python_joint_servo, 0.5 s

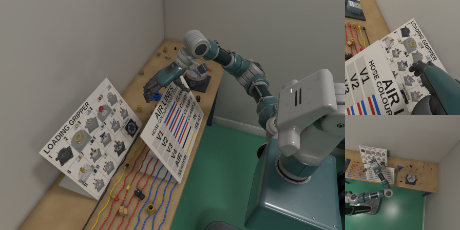R joints 74 66 -39 113 96 -89 3, 471 -218 304, 1 -1 -100, 73 68 0, 96, tips 15 -34 109, 21 127 110, 4 127 111, -13 128 107, -30 123 86. Torso joints 658. Base. Camera 206 357 884, 27 -63 -73, -92 -39 0
arm.servo_j([1.285, 1.148, -0.680, 1.970, 1.668, -1.548, 0.045])
arm.gripper.move(0.096)
arm.move_thumb(0.015, -0.034, 0.109)
arm.move_index(0.021, 0.127, 0.110)
arm.move_middle(0.004, 0.127, 0.111)
arm.move_ring(-0.013, 0.128, 0.107)
arm.move_little(-0.030, 0.123, 0.086)
torso.move(0.658)
base.move(0.000, 0.000, 0.000)

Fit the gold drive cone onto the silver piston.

arm.servo_j([1.283, 1.150, -0.679, 1.969, 1.669, -1.546, 0.041])
arm.move_thumb(0.015, -0.033, 0.110)
arm.move_index(0.021, 0.126, 0.110)
arm.move_middle(0.004, 0.128, 0.110)
base.move(-0.038, 0.135, 0.039)
